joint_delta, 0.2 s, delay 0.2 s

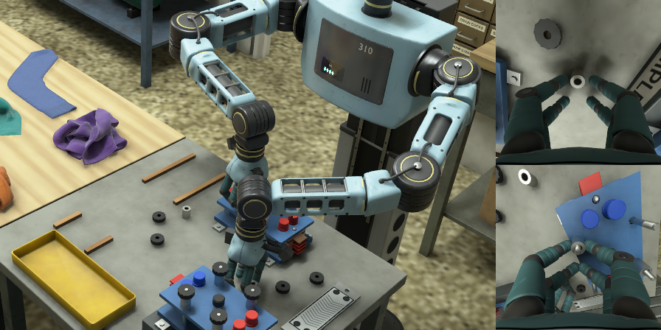R joints 87 17 -96 94 -94 83 97, 439 -2 95, 0 0 -100, -94 34 0, 13, tips 19 -15 130, 19 15 131, -19 7 128, -19 -5 128. L joints 69 22 -81 68 -108 84 66, 552 113 22, 0 0 -100, 94 34 0, 28, tips 18 22 131, 19 -22 131, -19 -21 131, -19 21 131. Torso joints 744. Base. Camera 1442 819 1125, -63 -52 -58, -68 73 9

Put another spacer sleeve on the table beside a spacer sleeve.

R555515550494557563474487t500511496i500483493m500493497r500506496 L532516514540520543498499t500501500i500500500m500500500r500502500 B500500500
